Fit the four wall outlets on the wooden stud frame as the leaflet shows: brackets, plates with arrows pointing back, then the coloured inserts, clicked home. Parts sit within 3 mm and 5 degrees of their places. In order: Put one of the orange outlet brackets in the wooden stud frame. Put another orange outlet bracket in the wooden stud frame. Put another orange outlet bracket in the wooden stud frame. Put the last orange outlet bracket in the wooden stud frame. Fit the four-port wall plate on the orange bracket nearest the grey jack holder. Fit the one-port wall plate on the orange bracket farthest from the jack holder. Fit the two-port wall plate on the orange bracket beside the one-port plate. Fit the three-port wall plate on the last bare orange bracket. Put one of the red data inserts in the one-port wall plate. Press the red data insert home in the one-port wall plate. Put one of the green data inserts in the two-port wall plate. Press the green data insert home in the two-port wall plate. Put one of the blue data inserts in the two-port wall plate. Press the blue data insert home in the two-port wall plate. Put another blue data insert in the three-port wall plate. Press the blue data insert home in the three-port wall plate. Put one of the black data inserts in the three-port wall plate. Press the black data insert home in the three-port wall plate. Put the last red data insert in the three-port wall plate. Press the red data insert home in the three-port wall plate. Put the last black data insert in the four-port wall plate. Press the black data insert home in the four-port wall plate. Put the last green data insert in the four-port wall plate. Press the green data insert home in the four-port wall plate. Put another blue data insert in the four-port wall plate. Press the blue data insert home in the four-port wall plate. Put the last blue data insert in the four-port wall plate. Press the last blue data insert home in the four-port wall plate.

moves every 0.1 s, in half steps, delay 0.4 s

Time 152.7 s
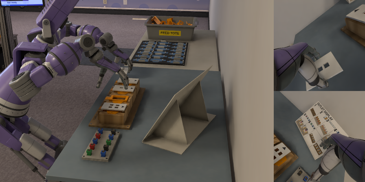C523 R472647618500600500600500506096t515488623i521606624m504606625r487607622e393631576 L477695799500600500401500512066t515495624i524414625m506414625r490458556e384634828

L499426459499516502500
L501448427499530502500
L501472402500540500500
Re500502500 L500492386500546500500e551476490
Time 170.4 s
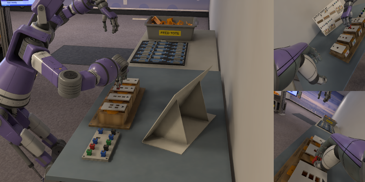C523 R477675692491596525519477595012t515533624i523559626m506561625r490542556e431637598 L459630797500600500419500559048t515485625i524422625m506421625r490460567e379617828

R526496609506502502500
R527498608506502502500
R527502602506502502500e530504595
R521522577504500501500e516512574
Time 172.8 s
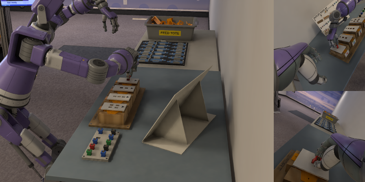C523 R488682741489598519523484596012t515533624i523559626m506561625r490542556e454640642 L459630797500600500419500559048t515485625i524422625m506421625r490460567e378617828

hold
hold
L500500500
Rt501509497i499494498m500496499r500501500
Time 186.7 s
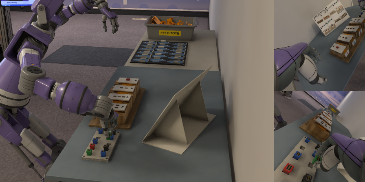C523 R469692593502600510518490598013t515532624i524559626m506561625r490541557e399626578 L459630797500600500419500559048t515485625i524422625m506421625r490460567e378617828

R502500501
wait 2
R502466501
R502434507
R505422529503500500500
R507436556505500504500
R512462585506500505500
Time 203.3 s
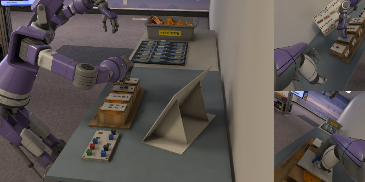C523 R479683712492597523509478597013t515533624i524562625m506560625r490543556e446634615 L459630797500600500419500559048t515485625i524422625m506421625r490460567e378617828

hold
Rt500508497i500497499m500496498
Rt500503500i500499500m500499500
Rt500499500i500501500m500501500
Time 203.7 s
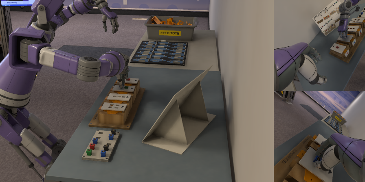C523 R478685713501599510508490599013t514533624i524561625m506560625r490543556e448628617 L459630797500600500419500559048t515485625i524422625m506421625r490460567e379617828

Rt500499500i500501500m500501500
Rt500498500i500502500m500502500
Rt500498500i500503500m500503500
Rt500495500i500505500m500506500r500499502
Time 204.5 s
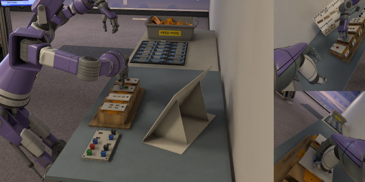C523 R478685713501600510508490599018t514530624i524564625m506563626r490543556e449628618 L459630797500600500419500559048t515485625i524422625m506421625r490460567e379617828

R500486503489512501500
R501474508480520502500r500500502
R504476524484516500500
R506492535493506499500r500500501
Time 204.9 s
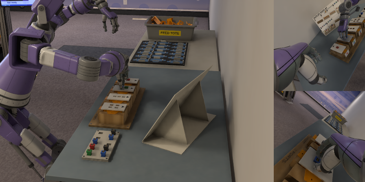C523 R478685713501600510508490599026t514526624i524568625m506568626r490540562e449628618 L459630797500600500419500559048t515485625i524422625m506421625r490460567e378617828

R505506527
R501512511
R499516502
R500516500
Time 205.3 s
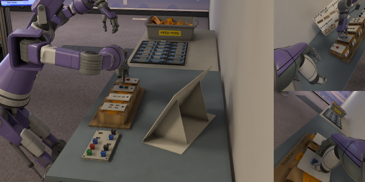C523 R479681715501600500517499598027t515526624i524568625m506568626r490540565e451622622 L459630797500600500419500559048t515485625i524422625m506421625r490460567e379617828

R500512500
R500512500
hold
hold
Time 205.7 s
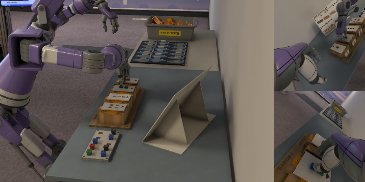C523 R479683718501600499518500598027t515526624i524568625m506568626r490540566e453623625 L459630797500600500419500559048t515485625i524422625m506421625r490460567e379617828

R499498489
R496486479
R495472473t500499500e490480474
R496466476
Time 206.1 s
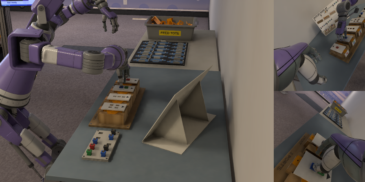C523 R479684718501600499518500598027t515525624i524568625m506568626r490540566e453624626 L459630797500600500419500559048t515485625i524422625m506421625r490460567e378617828

R497476485
hold
hold
hold
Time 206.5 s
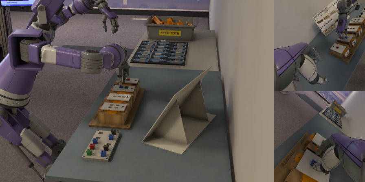C523 R478680714501600499517500598027t515526624i524568625m506568626r490540566e451622622 L459630797500600500419500559048t515485625i524422625m506421625r490460567e378617828

R497502449
R493504395503500500500
R492506364504500501500e428508390
R491506363504500501500e423504401
R490508370503500500500e420504414
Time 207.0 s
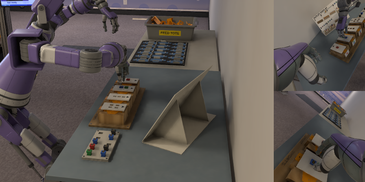C523 R478678713501600500517500598027t515526624i524568625m506568626r490540566e451620620 L459630797500600500419500559048t515485625i524422625m506421625r490460567e378617828

R490508370503500500500e415506423
R491508366504500501500e412504431
R492506367
R492506367502500501500
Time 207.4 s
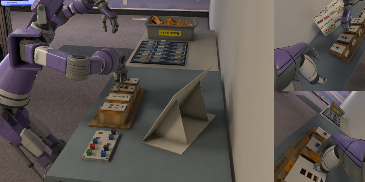C523 R477679690501600502517498598027t515526624i524568625m506568626r490540566e438622601 L459630797500600500419500559048t515485625i524422625m506421625r490460567e378617828

R491506369502498501500
R492508367504500501500
R491508369
R491508366503500500500
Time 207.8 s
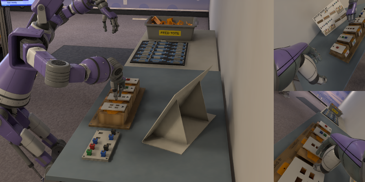C523 R475681663502600505518495598027t515526624i524568625m506568626r490540566e420622587 L459630797500600500419500559048t515485625i524422625m506421625r490460567e378616828

R493506370503498500500
R491508369
R491512379502500501500
R494534414502500501500
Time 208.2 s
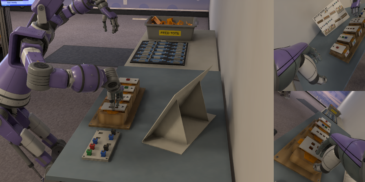C523 R473682636502600508518492598027t515526624i524568625m506568626r490540566e405622580 L459630797500600500419500559048t515485625i524422625m506421625r490460567e378616828

R498552450
R501542483
R501516496
hold
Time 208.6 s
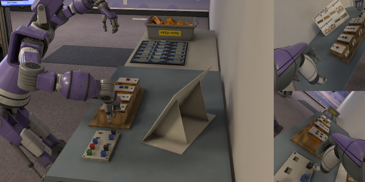C523 R471684610502599510517490598027t515526624i524568625m506568626r490540566e399621578 L459630797500600500419500559048t515485625i524422625m506421625r490460567e378616828

hold
R502520501500502500500
R503538502
R502546504500502500500
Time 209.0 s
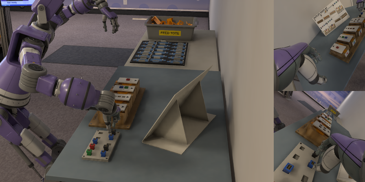C523 R471691603502599511517489598027t515526624i524568625m506568626r490540566e400623578 L459630797500600500419500559048t515485625i524422625m506421625r490460567e378616828

R502538504t500502500i500498500m500498500
R502528501t500504499i500499500m500498499
R500518500t500502500i500499500m500498500
Rt500502500m500498500
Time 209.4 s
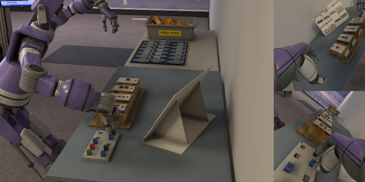C523 R471694604502599511518489598027t515526624i524568625m506568626r490540566e401624579 L459630797500600500419500559048t515485625i524422625m506421625r490460567e378616828

R499502502t500506499i500497499m500497499r500500498
Rt500501500i500499500m500499500r499500500
Rt500504499i500498500m500498499r500500499
Rt500501501i500498501m500496501r500500501
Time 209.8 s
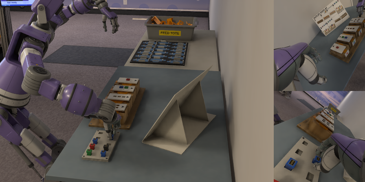C523 R471701604502599511518489598023t515528624i524566625m506566625r490540566e403626579 L459630797500600500419500559048t515485625i524422625m506421625r490460567e378616828

Rt500502501i500496501
Rt500497500i500496500m500496500
R500494500t500497500i500494500m500501500
R500486500i500493500
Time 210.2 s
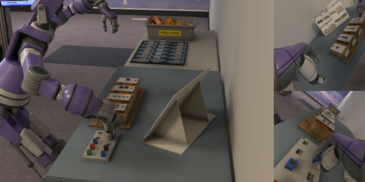C523 R471701604502599510518489598018t515531624i524565625m506564625r490540565e403626579 L459630797500600500419500559048t515485625i524422625m506421625r490460567e378616828

R501472498
R500456500t500501500m500499499
R500456500t501507499i499498499m500496499
R500476500t501511497i499496498m500495498r500500497
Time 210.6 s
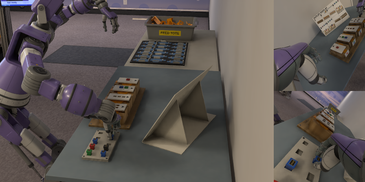C523 R471700604502599510518489598016t515529624i524560626m506561625r490540566e403626579 L459630797500600500419500559048t515485625i524422625m506421625r490460567e378616828

Rt502513496i499494497m500495498
Rt501512497r500500497
Ri498493497m500495498r500500497
R500482500
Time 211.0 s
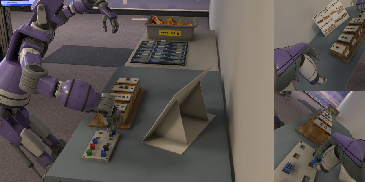C523 R471693604502599510518489598015t515529624i524557626m506561625r490540566e400624578 L459630797500600500419500559048t515485625i524422625m506421625r490460567e378616828

R500452503i498493498r500500497
R503430515
R504428537503500502500r500501497
R511444564506500505500
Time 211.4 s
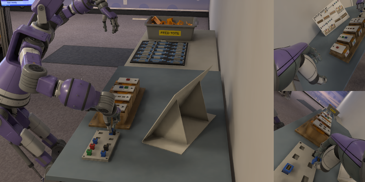C523 R471692604502599510518489598013t515531624i524557625m506560625r490540562e400624578 L459630797500600500419500559048t515485625i524422625m506421625r490460567e378616828

R516470589509500507500
R520488604509500507500r500501498
R519496609509500507500e539506512
R518496610511500506500
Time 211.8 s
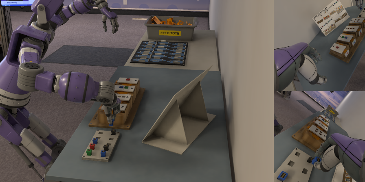C523 R471680608502599511518489598013t515530624i524557626m506560625r490541559e398621578 L459630797500600500419500559048t515485625i524422625m506421625r490460567e378616828

R517494608512500507500
R516496609512498507500
R519496609511498506500
R519496609511500506500e555510530
